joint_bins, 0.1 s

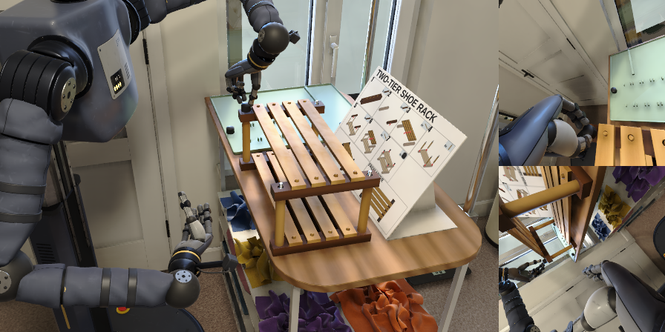R joints -14 32 -14 99 120 -79 55, 290 -99 128, -30 77 56, 24 63 -74, 96, tips 15 -12 123, 21 106 124, 4 106 125, -13 107 122, -28 104 102. L joints 104 45 -114 116 112 -105 -148, 364 250 220, 0 0 -100, 82 -58 0, 16, tips 15 -31 125, 23 -62 125, 6 -63 125, -10 -40 64, -21 -39 59. Torso joints 814. Base. Camera 524 -968 806, -10 83 -55, 99 12 -1

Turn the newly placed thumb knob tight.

128 128 128 128 128 128 128 255 128 128 128 128 128 128 128 128 128 128 128 128 128 128 128 127 137 129 122 140 137 154 44 128 128 128 128 128 128 128 128 128 128 128 128 128 128 128 128 128 128 128
